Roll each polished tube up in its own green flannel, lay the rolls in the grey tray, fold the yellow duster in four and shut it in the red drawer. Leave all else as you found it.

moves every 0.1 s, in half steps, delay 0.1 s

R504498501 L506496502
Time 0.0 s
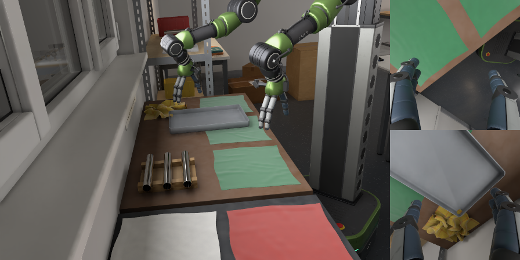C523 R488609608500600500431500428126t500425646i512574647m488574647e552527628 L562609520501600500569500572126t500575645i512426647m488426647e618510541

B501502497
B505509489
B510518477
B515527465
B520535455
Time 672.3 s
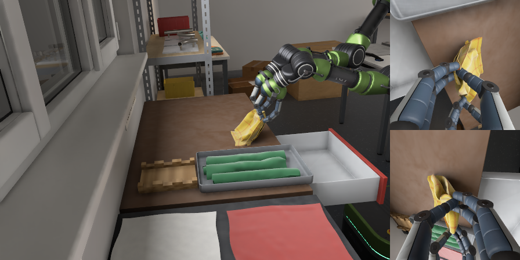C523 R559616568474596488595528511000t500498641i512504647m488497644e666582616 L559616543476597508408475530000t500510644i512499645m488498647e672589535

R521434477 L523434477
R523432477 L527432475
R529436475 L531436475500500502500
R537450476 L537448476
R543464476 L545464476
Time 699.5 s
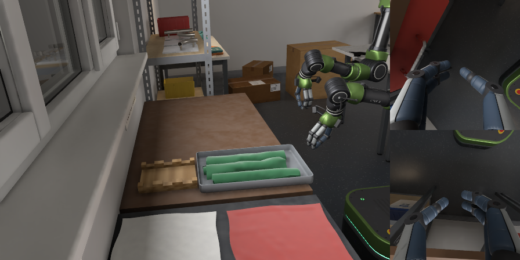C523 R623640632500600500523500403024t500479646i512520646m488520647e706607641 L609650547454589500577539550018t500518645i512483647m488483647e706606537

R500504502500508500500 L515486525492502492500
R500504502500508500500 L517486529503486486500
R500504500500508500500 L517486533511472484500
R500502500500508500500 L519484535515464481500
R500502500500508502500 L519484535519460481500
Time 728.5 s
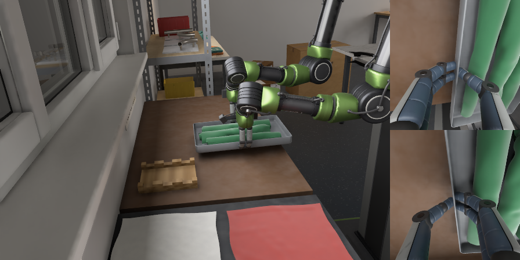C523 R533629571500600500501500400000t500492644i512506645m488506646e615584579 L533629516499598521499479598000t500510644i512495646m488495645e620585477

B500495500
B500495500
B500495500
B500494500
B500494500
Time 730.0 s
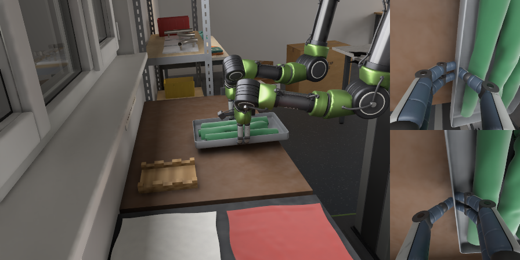C523 R533629579500600500501500400000t500492644i512506645m488506646e615584587 L533629524499598521499479598000t500510644i512495646m488495645e620585485

B501496500
B500496500
B500496500
B500497500
B500497500
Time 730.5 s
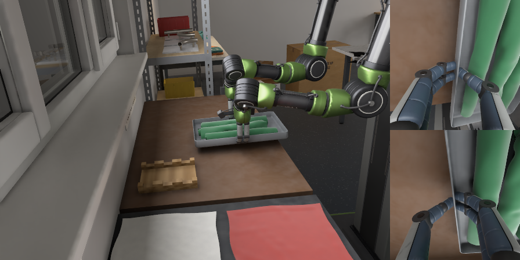C523 R532629581500600500501500400000t500492644i512506645m488506646e614584589 L533629526499598521499479598000t500510644i512495646m488495645e620585487

hold
B500498500
B500498500
hold
B500499500
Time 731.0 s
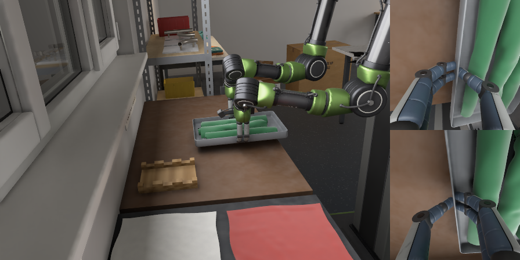C523 R533629582500600500501500400000t500492644i512506645m488506646e614584591 L533629527499598521499479598000t500510644i512495646m488495645e620585488

hold
hold
B500499500
hold
hold
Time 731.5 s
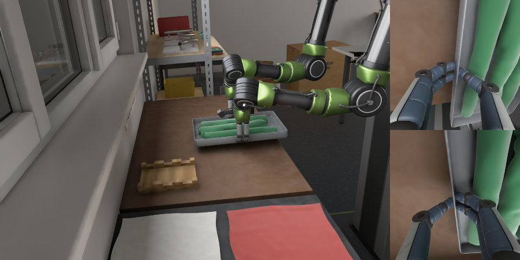C523 R533629583500600500501500400000t500492644i512506645m488506646e614584591 L533629528499598521499479598000t500510644i512495646m488495645e620585489

B500499500
B500498500
B500498500
B500498500
B500497500
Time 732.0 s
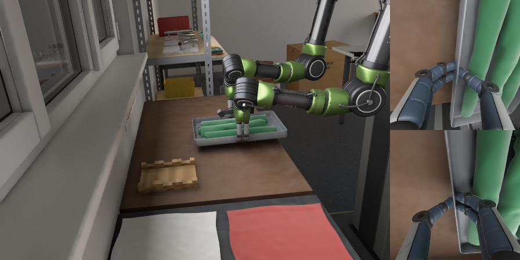C523 R532629584500600500501500400000t500492644i512506645m488506646e614584592 L533629529499598521499479598000t500510644i512495646m488495645e620585490

B500496500
B500496500
B500496500
B500496500
B500496500
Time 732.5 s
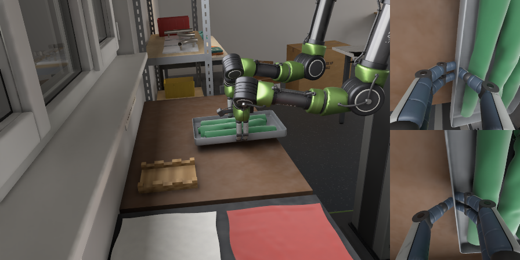C523 R532629585500600500501500400000t500492644i512506645m488506646e614584594 L533629531499598521499479598000t500510644i512495646m488495645e620585492

B500496500
B500495500
B500495500
B500495500
Rt500518491 B500495500
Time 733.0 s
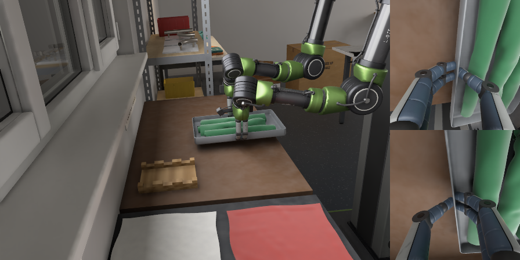C523 R532629588500600500501500400000t500492644i512506645m488506646e614584596 L533629533499598521499479598000t500510644i512495646m488495645e619585494

B500494500
B500494500
B499494500
B499494500
B500494500
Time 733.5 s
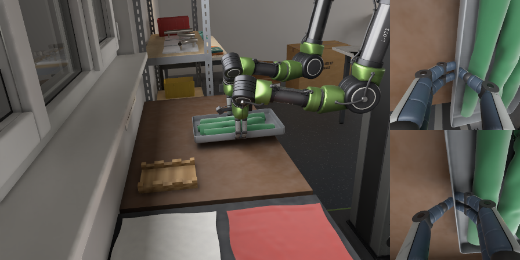C523 R532629591500600500501500400000t500492645i512506645m488506646e614584599 L533629536499598521499479598000t500510644i512495646m488495645e620585497

B500495500
B500495500
B500495500
B500495500
B500495500
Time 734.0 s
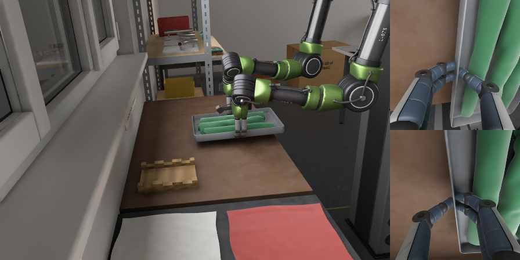C523 R532629594500600500501500400000t500492645i512506645m488506646e614584602 L533629539499598521499479598000t500510644i512495646m488495645e619585500

B500495500
B500495501
B500495500
B500496500
B500496500
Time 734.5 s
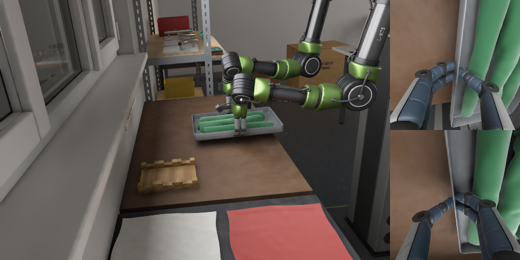C523 R532629596500600500501500400000t500492645i512506645m488506646e614584605 L533629541499598521499479598000t500510644i512495646m488495645e619585502

B500496500
B500496500
hold
B500498500
B500498500
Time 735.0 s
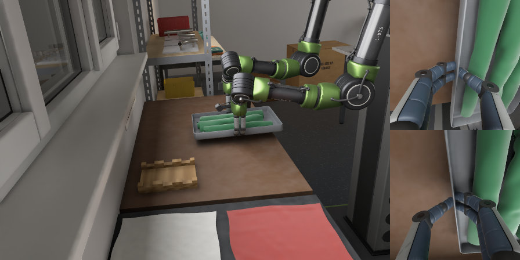C523 R532629598500600500501500400000t500492645i512506645m488506646e614584606 L533629543499598521499479598000t500510644i512495646m488495645e619585504

B500498500
B500498500
hold
hold
hold
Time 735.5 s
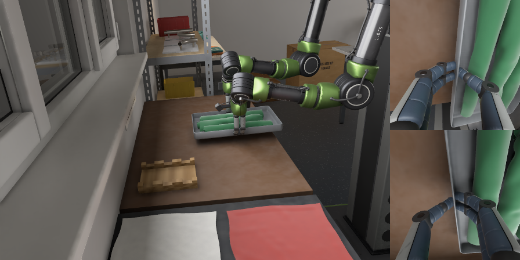C523 R532629599500600500501500400000t500492645i512506645m488506646e614584607 L533629544499598521499479598000t500510644i512495646m488495645e619585505

hold
hold
B500499500
B500498500
hold
